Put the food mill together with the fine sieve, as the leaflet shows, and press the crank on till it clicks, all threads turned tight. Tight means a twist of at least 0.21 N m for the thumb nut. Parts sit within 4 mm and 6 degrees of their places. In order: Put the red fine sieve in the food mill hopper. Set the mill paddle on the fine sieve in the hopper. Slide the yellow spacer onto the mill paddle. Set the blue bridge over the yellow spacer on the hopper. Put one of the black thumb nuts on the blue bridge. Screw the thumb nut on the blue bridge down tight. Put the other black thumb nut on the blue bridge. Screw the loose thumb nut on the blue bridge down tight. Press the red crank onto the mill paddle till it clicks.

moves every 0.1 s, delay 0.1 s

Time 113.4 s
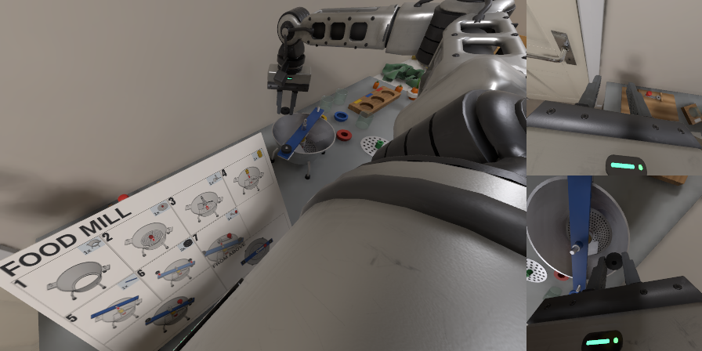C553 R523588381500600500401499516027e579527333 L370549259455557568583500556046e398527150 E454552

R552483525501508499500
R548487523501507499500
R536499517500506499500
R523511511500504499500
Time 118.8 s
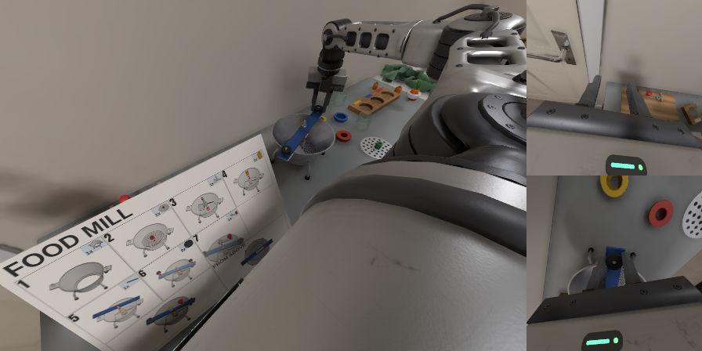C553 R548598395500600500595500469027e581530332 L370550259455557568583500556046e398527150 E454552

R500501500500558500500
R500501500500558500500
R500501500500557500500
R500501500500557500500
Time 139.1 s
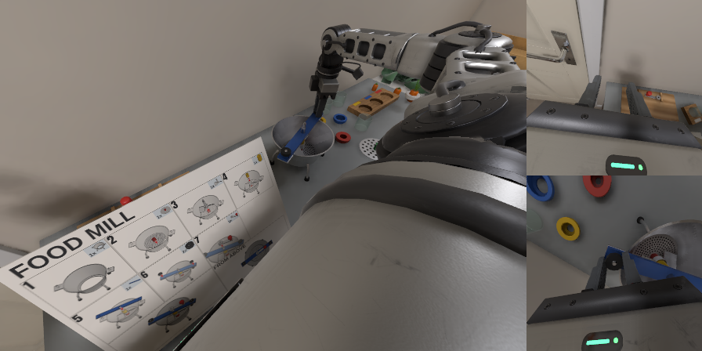C553 R548601394500600500497500400028e581535331 L370552259455557568583500556046e398528150 E454552

R499500500500516500500
R499500500500510500500
hold
hold
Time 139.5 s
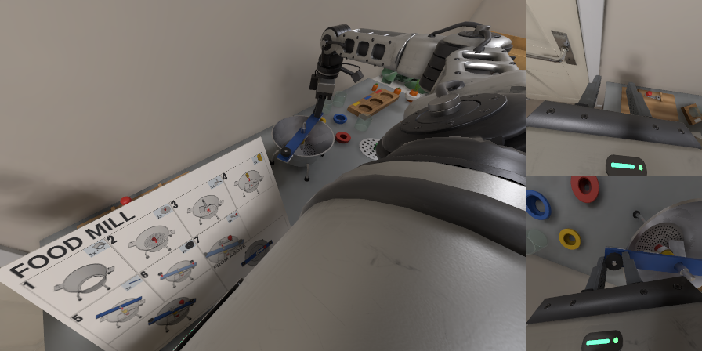C553 R548601394500600500479500402028e581536331 L370552259455557568583500556046e398528150 E454552

R500500500500501500517
hold
R500500500
hold
R500499500
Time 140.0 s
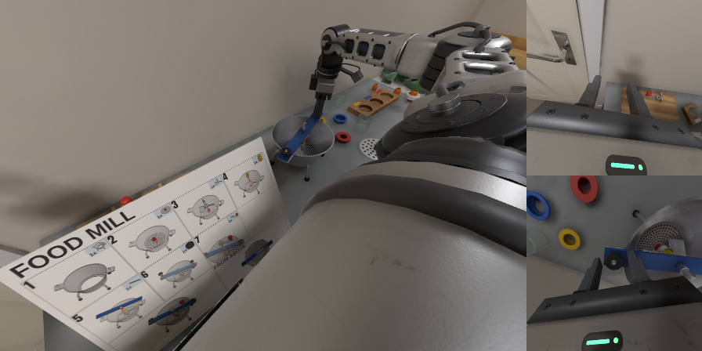C553 R548601394500600500479500402045e581536331 L370552259455557568583500556046e398528150 E454552

R500494500
R500486500
R500473500
R500464500
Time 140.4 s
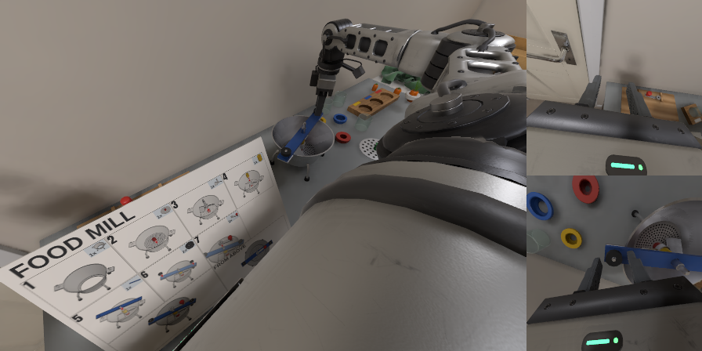C553 R548594394500600500478500402045e582534331 L370552259455557568583500556046e398528150 E454552

R501462500
R500466500
R500475500
R500485500
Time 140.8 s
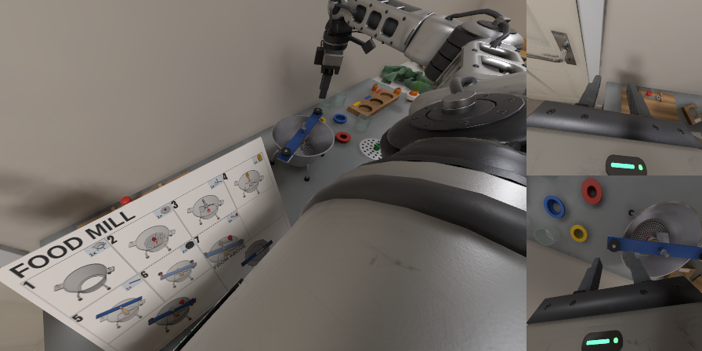C553 R548581394500600500478500402045e582533331 L370552259455557568583500556046e398528150 E454552

R500493500
hold
hold
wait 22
R496501496499491501497
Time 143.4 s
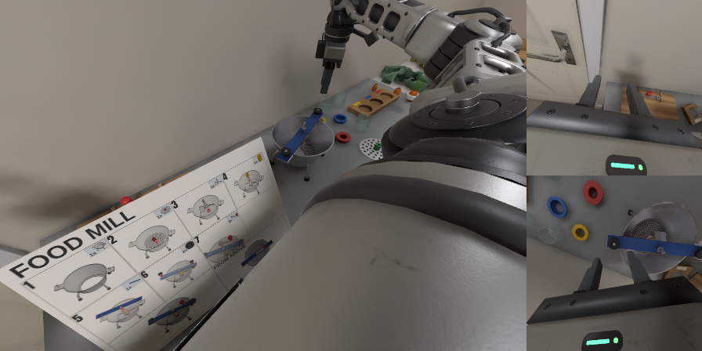C553 R548578394500600500478500402045e581533331 L370552259455557568583500556046e398528150 E454552

R490502490499481501500
R484504483499468501500
R479505477498456502500
R475505474498451503500
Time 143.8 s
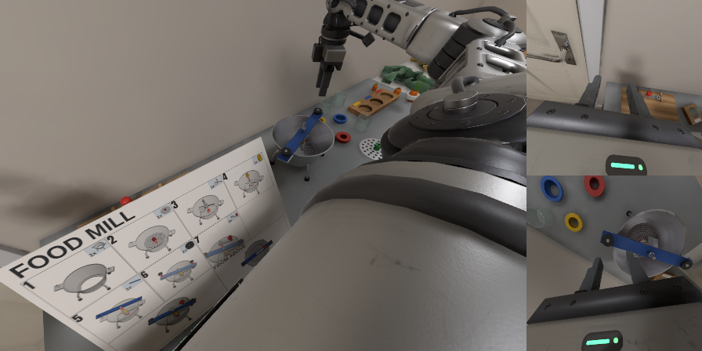C553 R543579389499600498515499401042e583532330 L370552259455557568583500556046e398528150 E454552

R473505474499450503500
R472504475499449503500
R471503475499449503500
R469503476499449504500
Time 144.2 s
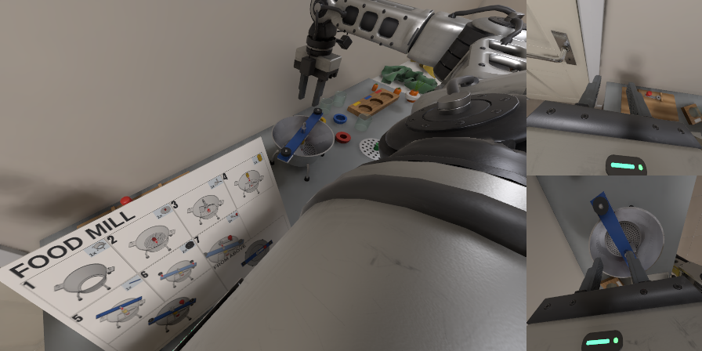C553 R531581378497600495579499439042e583532330 L370552259455557568583500556046e398528150 E454552

R468503477500449504500
R467503477500449504500
R467502478500449504500
R467501479501449504500
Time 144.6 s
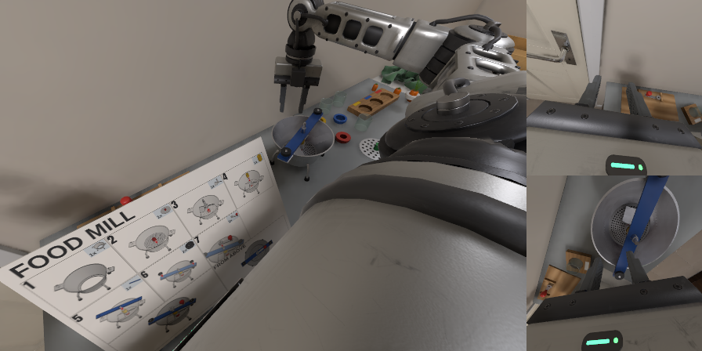C553 R519583368497600493600503502042e580535332 L370552259455557568583500556046e398528150 E454552

R466501480501450505500
R465502480501450505500e477511511
R465502481501449504500e475511511
R464501482502449504500e472510511
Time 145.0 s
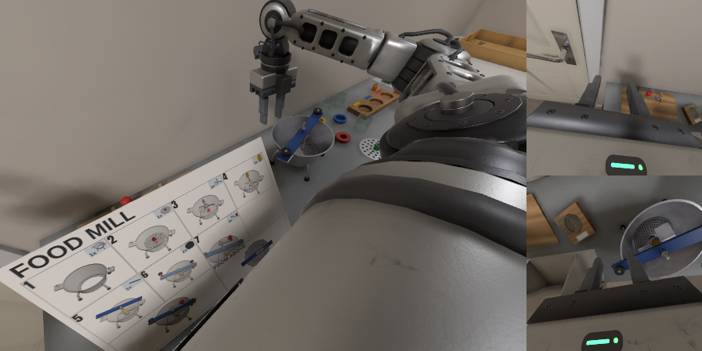C553 R502583358497600491562509578042e568541337 L370552259455557568583500556046e398528150 E454552

R464501482502449504500
R464501483502449504500
R464502484501449504500
R463502485502450503500
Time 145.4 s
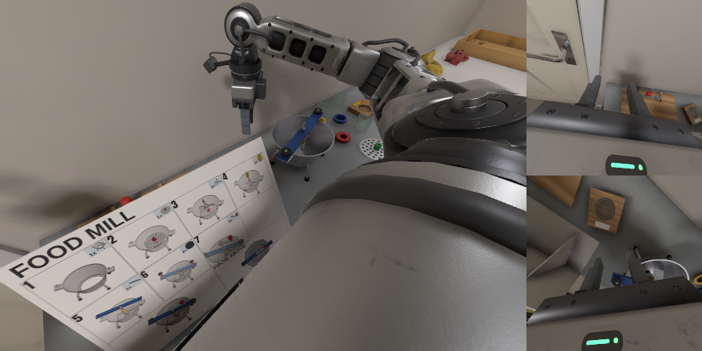C553 R486584351497600492490508599042e555546341 L370552259455557568583500556046e398528150 E454552

R462502486502450503500
R463502486502449503500e465500504
R463502488503449503500e466492504
R463503490503449503500
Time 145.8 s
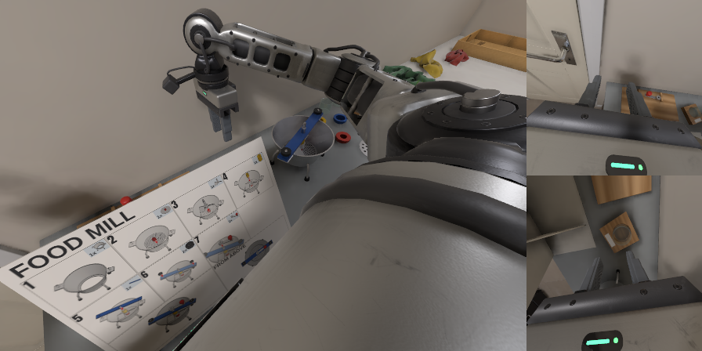C553 R470585344499600493423503564042e539546343 L370552259455557568583500556046e398528150 E454552

R463503490502449502500
R465503491502452501500
R468504493503457501500
R472504495502462502500
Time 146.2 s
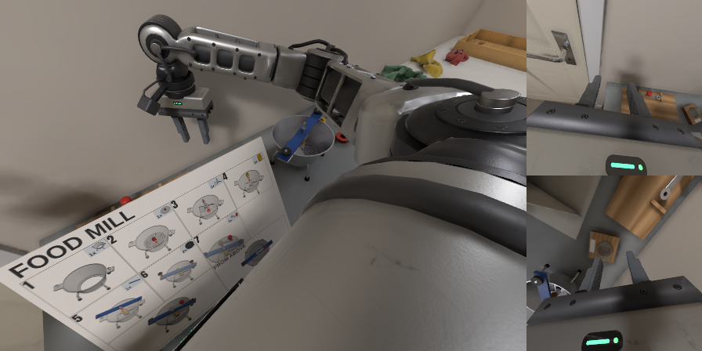C553 R454586340500600497400500496042e523545342 L370552259455557568583500556046e398528150 E454552

R476503496502467501500
R483502497502476501500
R489501498501485500500
R495501499500493500500
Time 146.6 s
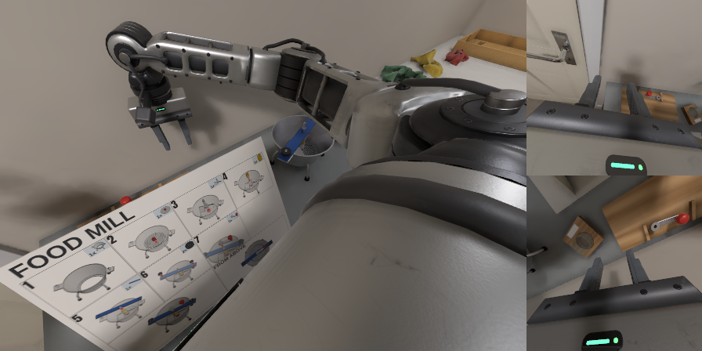C553 R446587339500600500410500457042e517544341 L370552259455557568583500556046e398528150 E454552

R499500500
hold
hold
hold
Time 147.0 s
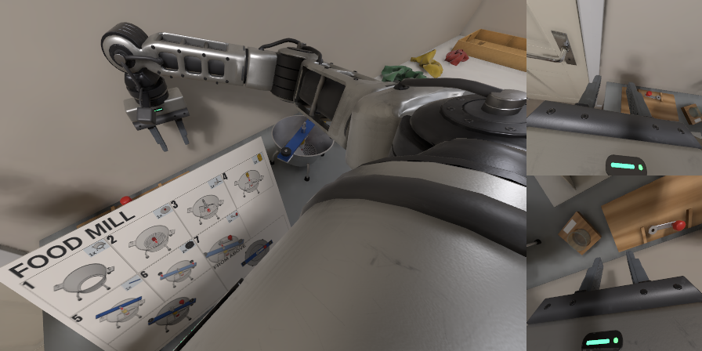C553 R444587338500600500413500451042e515544340 L370552259455557568583500556046e398528150 E454552

Re501490502
R500500500e502480504
Re502475504
Re502474503
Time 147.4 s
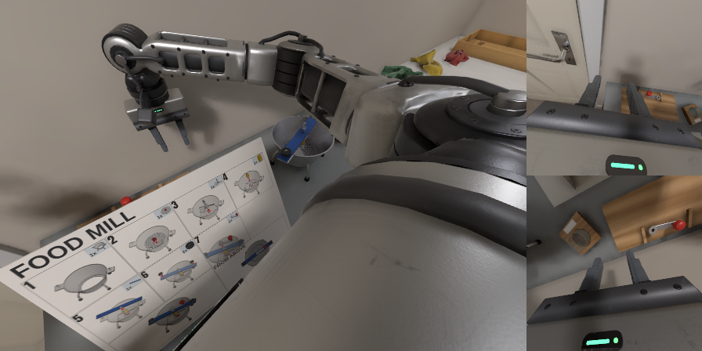C553 R444587338500600500413500451042e516537342 L370552259455557568583500556046e398528150 E454552

Re501475502
Re500476500 Le500501499
Re498474499
Re498475498
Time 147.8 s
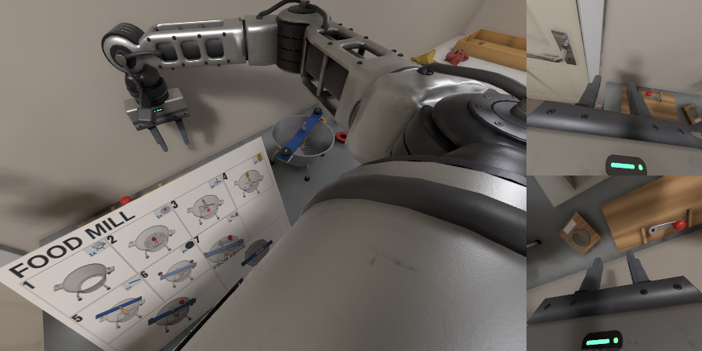C553 R444587338500600500413500452042e516526342 L370552259455557568583500556046e398528150 E454552

Re497477497
Re495475495
Re495475494
hold
